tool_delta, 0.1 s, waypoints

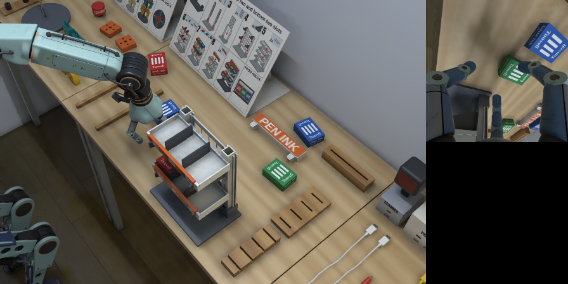R -182 1123 927, 10 99 8, 81 -13 57, 79, tips 0 -48 147, 41 24 146, -41 23 147. Base. Camera 2062, -1 79 62, 100 1 0

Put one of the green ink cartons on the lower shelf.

R502512518499499500501t500500500i500501500m500500500 B500500500
